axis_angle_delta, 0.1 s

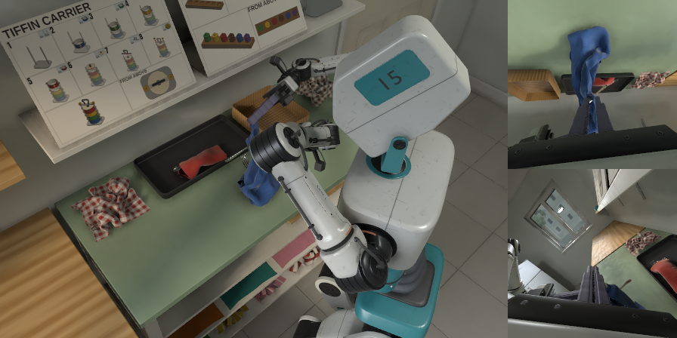R 489 -151 1049, 23 96 -17, 58 -27 -77, 2. L 439 -126 984, 77 -16 -61, 20 98 0, 15. Base. Camera 51 764 1942, 29 -61 -74, -90 -43 0

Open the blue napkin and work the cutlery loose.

right position: 0.0 0.0 0.0; rotation: 0.98 0.10 0.19 0.1; gripper: 0.0
left position: 0.0 0.0 0.0; rotation: -0.99 0.10 -0.11 0.1
base: 0.0 0.0 0.0
